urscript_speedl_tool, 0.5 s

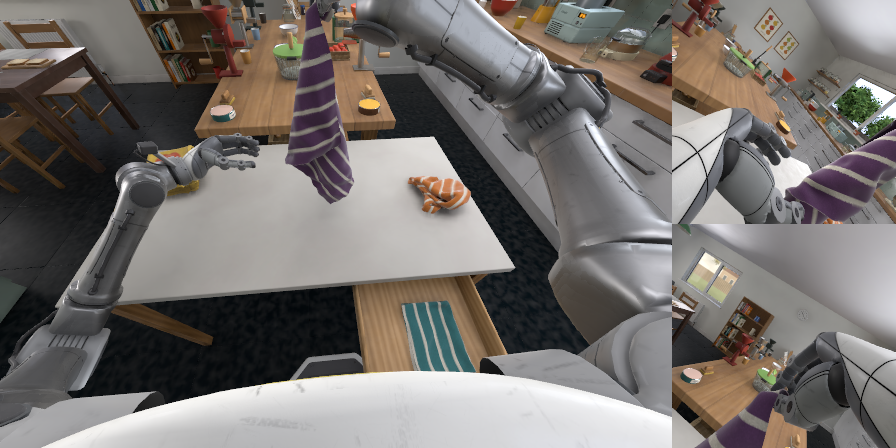R -24 82 516, -24 82 52, -27 -58 77, 0, tips 19 50 131, 26 63 135, 7 61 134, -11 58 131. L -212 342 476, 98 18 9, 9 0 -100, 54, tips 13 -16 134, 25 -86 136, 6 -86 135, -11 -87 131. Base. Camera 1414, 0 80 60, 100 0 0

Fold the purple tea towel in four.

speedl(in_tool([-0.001, 0.016, -0.034, 0.00, -0.06, 0.09]), a=5) # right
rq_move(255) # right
set_thumb([0.000, 0.000, 0.000]) # right
set_index([0.000, 0.000, 0.000]) # right
set_middle([0.000, 0.000, 0.000]) # right
set_ring([0.000, 0.000, 0.000]) # right
speedl(in_tool([0.008, -0.003, -0.001, 0.01, 0.06, 0.00]), a=5) # left
rq_move(121) # left
set_thumb([0.000, 0.000, 0.000]) # left
set_index([0.000, 0.000, 0.000]) # left
set_middle([0.000, 0.000, 0.000]) # left
set_ring([0.000, 0.000, 0.000]) # left
set_base([0.000, 0.000, 0.000])
